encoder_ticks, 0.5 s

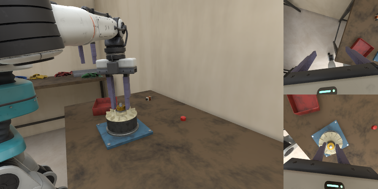R joints 92 98 -85 127 94 -96 2, 298 -423 105, 0 0 -100, 47 -88 0, 42. L joints 126 15 -114 75 126 -88 52, 500 80 240, 0 0 -100, 0 -100 0, 128. Torso joints 343. Base. Camera -35 -801 292, 74 61 -29, 63 -78 -5
3098,3160,1085,3492,3120,953,2066,42,3477,2224,754,2905,3484,1049,2638,128,343,0,0,2048

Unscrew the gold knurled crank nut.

3140,3160,1043,3491,3116,950,2783,42,3474,2225,757,2907,3480,1049,2641,128,345,0,0,2048
